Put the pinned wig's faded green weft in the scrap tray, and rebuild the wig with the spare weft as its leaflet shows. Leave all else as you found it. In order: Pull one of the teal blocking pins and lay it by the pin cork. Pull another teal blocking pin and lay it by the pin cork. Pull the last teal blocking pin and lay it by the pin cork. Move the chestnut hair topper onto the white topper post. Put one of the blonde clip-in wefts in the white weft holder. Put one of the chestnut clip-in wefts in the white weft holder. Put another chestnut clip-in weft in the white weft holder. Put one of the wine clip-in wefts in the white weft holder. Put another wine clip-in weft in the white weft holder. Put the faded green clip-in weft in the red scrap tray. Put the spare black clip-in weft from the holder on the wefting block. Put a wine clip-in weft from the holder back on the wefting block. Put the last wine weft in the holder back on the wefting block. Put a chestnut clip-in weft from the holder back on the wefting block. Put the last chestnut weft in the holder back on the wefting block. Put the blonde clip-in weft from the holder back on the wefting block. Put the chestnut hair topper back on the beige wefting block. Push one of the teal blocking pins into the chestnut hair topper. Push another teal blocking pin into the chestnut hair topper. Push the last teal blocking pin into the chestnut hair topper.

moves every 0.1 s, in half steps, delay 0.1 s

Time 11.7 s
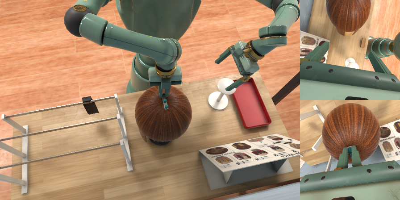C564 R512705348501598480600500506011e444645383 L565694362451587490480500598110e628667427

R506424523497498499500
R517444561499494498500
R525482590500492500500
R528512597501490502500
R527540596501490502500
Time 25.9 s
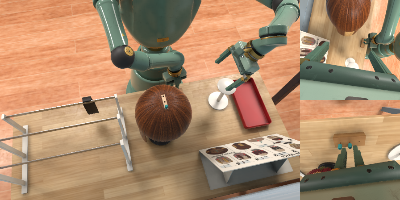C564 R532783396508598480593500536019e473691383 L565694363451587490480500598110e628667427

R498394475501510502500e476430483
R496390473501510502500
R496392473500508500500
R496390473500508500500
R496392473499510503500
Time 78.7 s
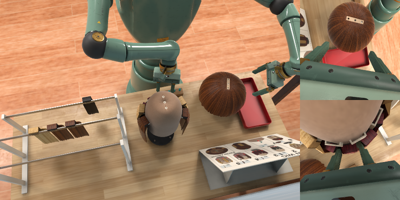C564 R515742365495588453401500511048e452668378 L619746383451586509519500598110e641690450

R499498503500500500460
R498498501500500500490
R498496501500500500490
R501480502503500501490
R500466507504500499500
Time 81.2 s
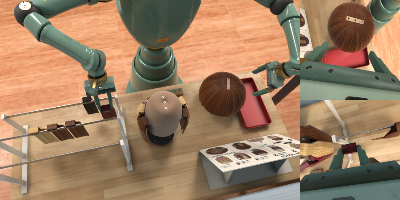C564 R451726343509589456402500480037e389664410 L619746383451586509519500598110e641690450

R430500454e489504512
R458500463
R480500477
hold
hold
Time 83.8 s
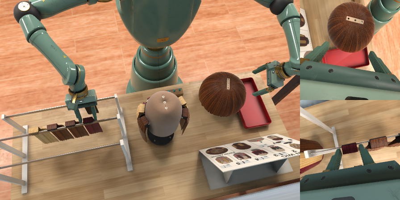C564 R436732333509589455402500480048e387667413 L619746383451586509519500598110e641690450

R499494503
R497472514
R501454526
R537462540500494500500
R578486551500488500500e508488487
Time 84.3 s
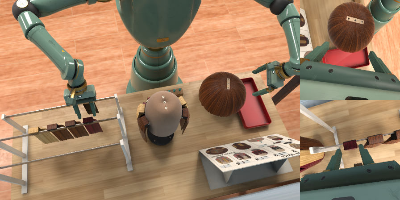C564 R436726336509589455402500480048e385666415 L619746383451586509519500598110e641690450

R602502554500484500500e519486470
R605506554499484498500e528486466
R604506557499484498500e534486457
R603502555499486498500e542482452
R603504555500486500500
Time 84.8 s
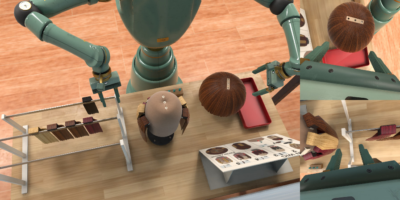C564 R462726350515589456406500467048e390663409 L619746383451586509519500598110e641690450

R602504554500484500500
R585504546499486498500
R565502535501490497500
R555502530501492497500
R556504529500492500500
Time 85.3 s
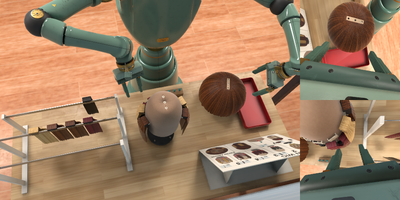C564 R484727362520588457410500457048e403660396 L619746383451587509519500598110e641690450

R565512528500490500500e559494462
R572522524499490498500
R552534508499494498500
R527538494
R508526490
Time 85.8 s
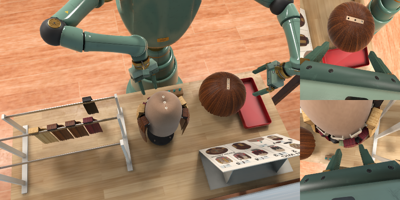C564 R499733366523588458413499451048e418661387 L619746383451586509519500598110e641690450

hold
hold
hold
hold
hold
R504518492
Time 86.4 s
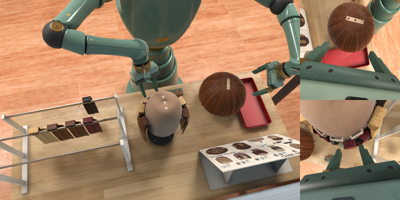C564 R500735365523588458413500451048e419663386 L619746383451586509519500598110e641690450

R509534484
R509534484
R505522489
hold
R500502500
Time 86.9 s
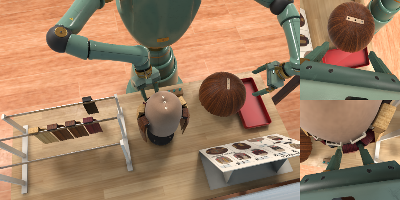C564 R501742362523588458413500451048e421668384 L619746383451586509519500598110e641690450

hold
R500500500500500500460
R500500500500500500460
R498500501500500500462
hold
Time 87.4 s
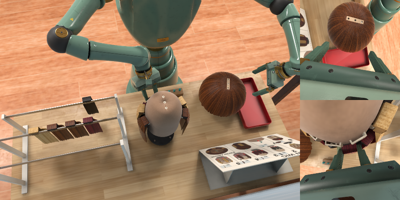C564 R501742362523588458413500451037e421668384 L619746383451586509519500598110e641690450

R498490501
R499470503504500502500
R491466518e492472506
R474478547e482478512
R451488541501504502500
R432484500501510502500
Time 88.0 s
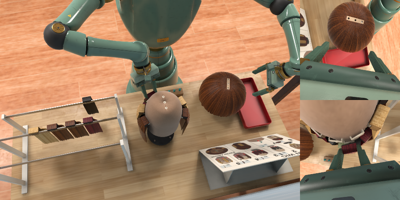C564 R499737366522589460413500451037e419664386 L619746383451586509519500598110e641690450

R419480466503516501500
R414476452500520500500
R416474451500520500500
R417474450498520501500
R420474446498518501500e457492539
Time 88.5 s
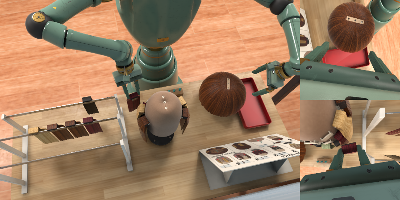C564 R479732360517589458407500463037e402663397 L619746383451586509519500598110e641690450

R418476440501518502500
R423478436500518500500
R432486435500514500500
R444490439498510501500
R461496449
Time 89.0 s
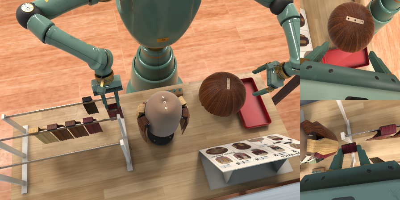C564 R459727344510589456403500478037e393662406 L619746383451586509519500598110e641690450

R476498465498504501500
R490500485
hold
hold
hold
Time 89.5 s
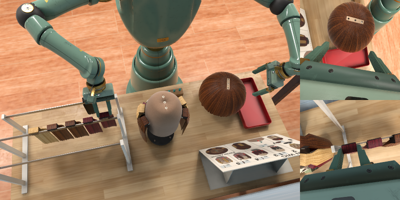C564 R453726337508589455402500481037e393663405 L619746383451586509519500598110e641690450

hold
R501502502
R499504503
R499508503500498500500
R499510503
R501508497
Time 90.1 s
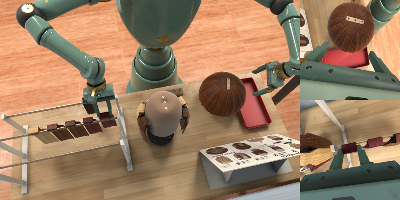C564 R453728337509589456402500480037e393663405 L619746383451586509519500598110e641690450

R503506493
R501510494
R501508497
hold
R499502498
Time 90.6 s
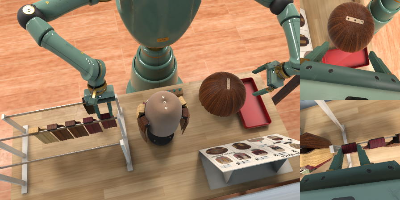C564 R453730336509589456402500480037e394664405 L619746383451586509519500598110e641690450

hold
hold
R500508500
R500514500
R500512500
R498504501500500500514
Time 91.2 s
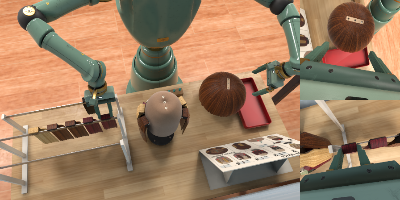C564 R453732336509589456402500480037e394665404 L619746383451586509519500598110e641690450

R498502501500500500511
hold
hold
R499494503
R497472514
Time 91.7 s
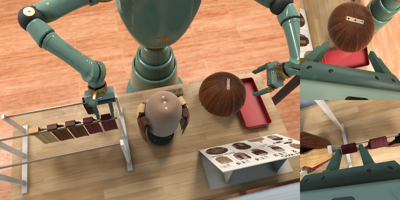C564 R453732337509589456402500480048e393665405 L619746383451586509519500598110e641690450

R492454527e481482525 L498496501499500498491e502500499
R471472549496500498500e462498550 L485484506495504493500e507492510
R449506564492500498500 L469468511490510490478
R435526571489500498500 L450448515484514484500
R431528573489500498500 L436434517479518480482
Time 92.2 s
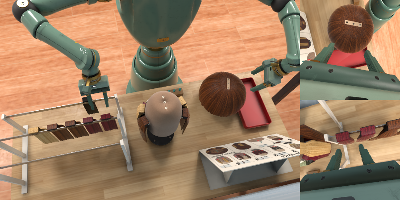C564 R446728347509587452402500480048e386665415 L615741384456589507523504597083e642688452

R436526573491500497500 L429428520478522479500
R439528573491500497500 L428430518477522477483
R436534570492500498500 L422438514479522476500
R441538562492500498500 L418446508479522476500
R464538536494500499500 L412456502478522479500
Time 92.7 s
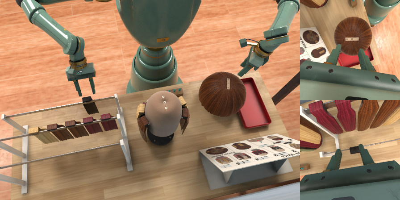C564 R429736366511582444402500480048e375678446 L596724388476597494543516589048e644682455

R486534512 L408468497478522479500
R499522498 L404478490477522477500
L402484487477522477500
L397488488477522477500
L397492488477522477500
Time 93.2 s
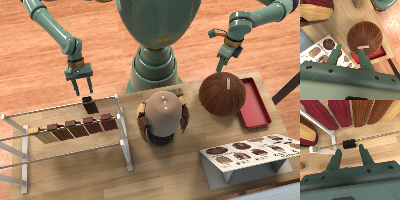C564 R426742369512581443402500480048e374681454 L571717387493597477563522574048e637679439

L401500486477522477500
L402510484477522477500
L405522485477522477500
L409530484477520477500
L414540484477520477500
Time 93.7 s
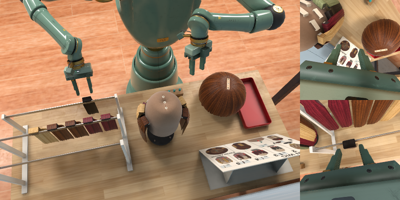C564 R426742369512581443402500480048e374681454 L546720383507590457580520556048e617676417

L415550483477522477500e402532453
L417556481477522477500e400548464
L418558483477522477500
L429552485479520480500
L441544487483516482500
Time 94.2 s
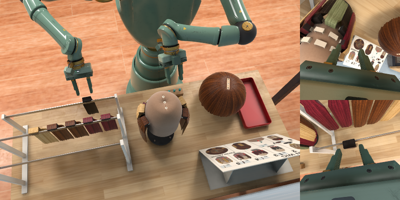C564 R426742369512581443402500480048e374681454 L524733379515577438593511536048e590683405

L448538487485514486500
L449540486485514486500
L447546483484516484500
L448550477484514484500
L469542475490510490500
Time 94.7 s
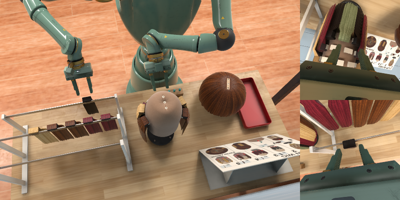C564 R426742369512581443402500480048e374681454 L509744375516565426597502523048e572692404

L491528477
L504516485
hold
L503500498
hold
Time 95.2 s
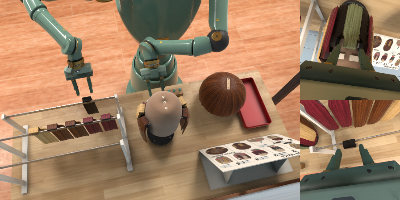C564 R426742369512581443402500480048e374681454 L507750371515562423598500520048e567695405

R499502498 L502502499
R503516491 L503514491
R505530482e500484461 L502524482
R504530481e502484460 L504524478
R504522488e501488470 L503516483
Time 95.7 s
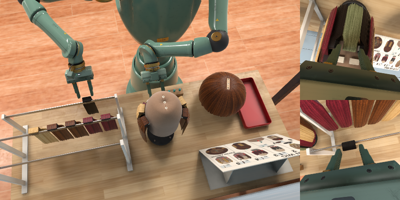C564 R426746366512581443402500480048e374679450 L507753368516562423598500520048e568696405

R504508495 L504508492
hold
R500498500
hold
R500500500500500500460 L500498500500500500460
R500500500500500500460 L500498500500500500460
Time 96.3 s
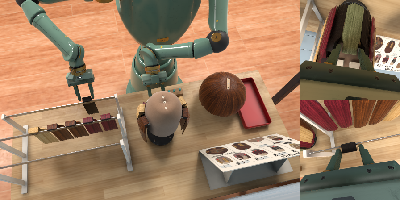C564 R427748365512581443402500480048e375678446 L507755366515562423598500520048e568697405

R501498502500500500460 L500500500500500500462
R501498502500500500490
R500494500500500500490 L501490502
R500486500503500501490 L499470503503500501500
R500476500506500501500 L495466521504500502500
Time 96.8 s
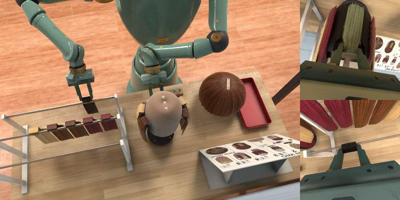C564 R427748365512581443402500480037e375678446 L507754366515563424598500520037e568696405

R501474502507502503500 L490480553
R496478519512500504500 L502482571507494503500
R491486550522500504500 L531462566516484506500
R501494558525500505500 L561444550524476510500
R530502540521500505500 L580442532528472512500
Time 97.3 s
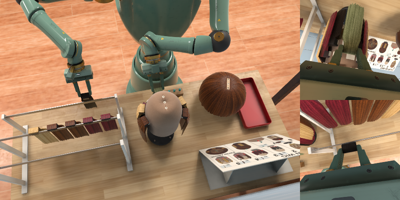C564 R426743369510587452402500480037e374677449 L509746378516568429597502524037e570695405

R551506518515500504500 L581452515527474511500
R558508511512500504500 L568466500522480507500
R557506512511500502500 L558472497516482506500
R556504515510500500500 L553474496516484506500
R558504514508500502500 L562472494517484508500
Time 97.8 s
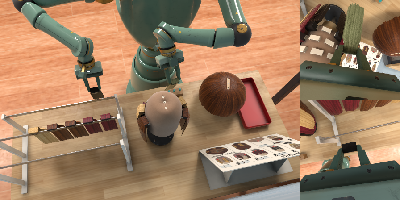C564 R437744375507593464402499480037e376675436 L527735382522582448590503542037e587684404

R557504512506500501500e526488431 L576468491521480510500
R558502511506500501500 L588464491522474511500
R558500514 L588468494522472514500
R559502515 L575476497517472515500e570492535
R558500514 L558486499512476514500
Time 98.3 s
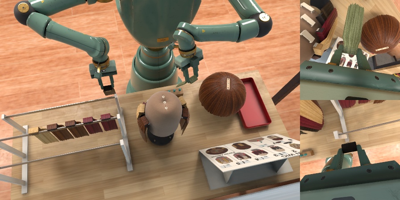C564 R452745378506595470402499480037e383673419 L546727380522592468581502559037e606677410

R560498510 L544492501508480512500
R566500511 L542492501507482510500
R573502508496498498500 L549492501508480512500
R574502503493498497500e572498432 L559494501510474515500
R581504495489500498500e582504429 L567492503511468517500
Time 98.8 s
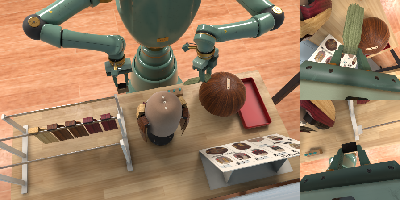C564 R469745381506595469402500480037e396673401 L560725379516597480567504574037e618677418

R592506486483500497500e600512430 L570492503511466519500
R604510482479500495500e615514431 L572490502511466519500
R612512479477500494500e641482433 L572492502511466519500
R604510475478500493500e642460449 L567492503511468519500
R588506466482500495500e618468470 L562494502510468518500
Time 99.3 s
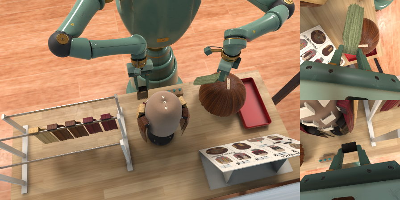C564 R494748377509589455402500480037e424673383 L577723379503600493542505591037e631678430

R560502464488500496500e570482486 L556494503507470514500
R528500464e527496496 L552498506505470514500
R507500471 L552500506503466515500
R502498484 L555502506503464515500
L549506508501468512500
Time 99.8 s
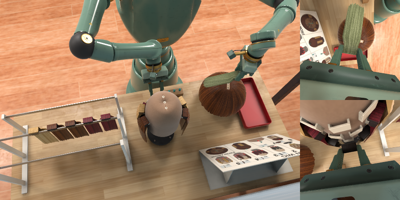C564 R507749369511584447402500480037e441669379 L592722380490599498513504599037e638678441

L537506508498474508500
L529506507499478506500
L526504506499478506500
L526504506499478506500
L524506508499480506500
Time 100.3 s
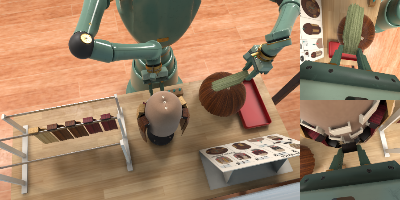C564 R508749368511584447402500480037e441669379 L602724381482598495489503599037e643679450

L524508508499480506500
L524508508496478505500
L530510509496474505500
L538512513497468507500
L543514514496462508500
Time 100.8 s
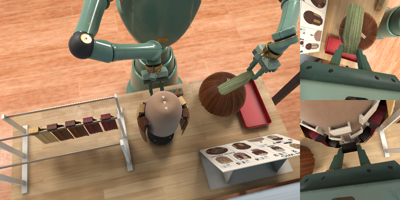C564 R508749368511584447402500480037e440669379 L609726383479597489469504595037e645679457

L546516514494460509500
R498500501498500501500 L546516514494460509500
L546516514496460508500
L540514512496466505500
L533512509496472505500
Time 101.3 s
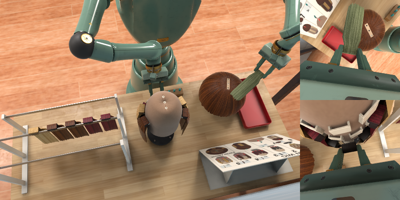C564 R507749368510584446402500480037e441669379 L621730386478595478438504578037e648679470

L526512509496476505500
L524510508496476505500
L523512509498478504500
L520514508499478506500
L517516508499480506500
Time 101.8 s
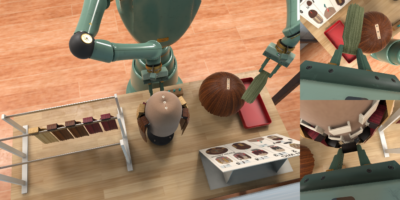C564 R507749368510584446402500480037e441669378 L628733388480593470421503562037e649678477

L517516508499480506500
L520520508497476507500
L521530510496470508500
L521540513497464509500
L516544513498464511500
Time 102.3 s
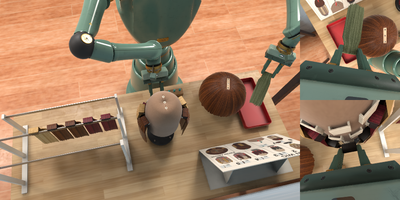C564 R507749368511584446402500480037e441669378 L634739390481591464410498543037e649677481

L510550510498466511500
L505556511498466511500
L502562511499466513500
L500568510500464514500
L498570511500464514500
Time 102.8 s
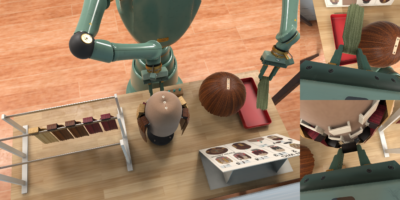C564 R507749368511584446402500480037e441669378 L636753393484589458402488513037e649678484

L498572511499462513500
L498572508498468511500
L498570508498478508500
L499562506501488504500
L499546503
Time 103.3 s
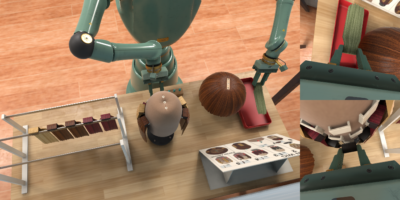C564 R507749368511584446402500480037e441669378 L636772395486587453404476484037e648684481

L500530500500498500500
hold
hold
hold
hold
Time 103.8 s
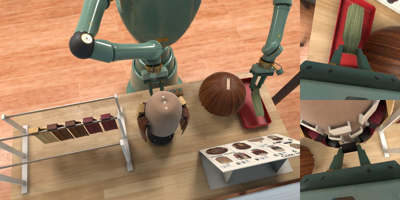C564 R507749368510584446402500480037e441669379 L636779395487587453405476482037e647688479

L498510501
L497524499
L498542497
L498550497e493524476
L497548499
L497534499
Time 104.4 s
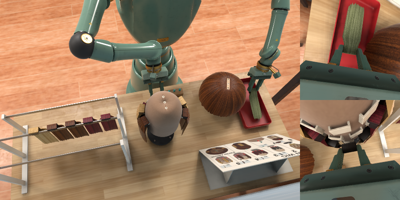C564 R507749368510584446402500480037e441669379 L635787395487587453405476482037e646692476

L495532506
L493530505
L493524505
L495514503
hold
